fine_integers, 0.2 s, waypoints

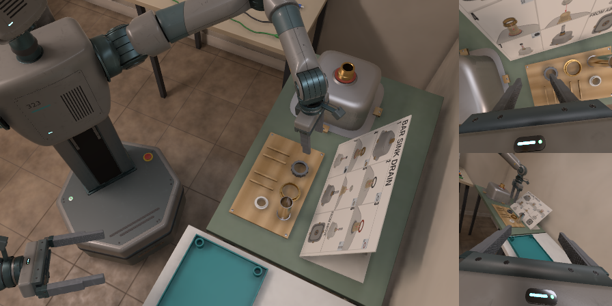R 564 -85 243, 33 93 -14, 88 -25 41, 128. L 539 602 125, 11 12 -99, 45 -89 -6, 76. Base. Camera 967 53 1194, -43 25 -87, 54 84 -2
56437,-8540,24311,-13857,-15069,-16376,12800,53923,60190,12528,-29581,-6952,-2146,7604,0,0,0

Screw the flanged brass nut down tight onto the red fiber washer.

56426,-8556,24313,-13863,-15065,-16355,12800,57379,53920,9193,-30601,-4690,-1092,7604,2,-11,-3
